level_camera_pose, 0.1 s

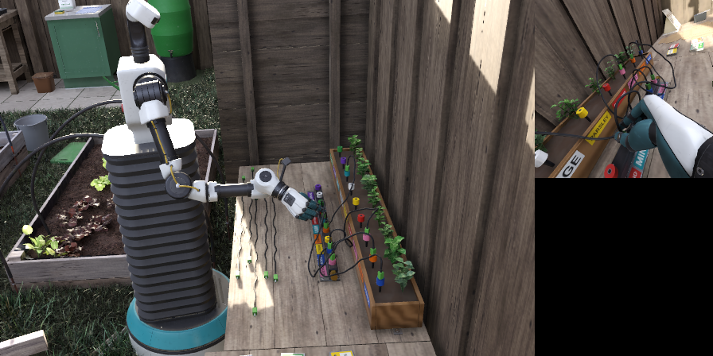R 132 977 1594, 83 53 18, 21 0 -98, 0, tips 15 36 125, 17 54 126, 6 43 74, -10 40 66, -22 39 60. Base. Camera 1066, -3 47 88, 100 6 0
R533744649583553518521500402000t500500500i500500500m500500500r500500500l500500500 B500500500

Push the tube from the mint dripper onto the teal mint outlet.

R533745649t501518494i502482493m500500497r500500497l501500497
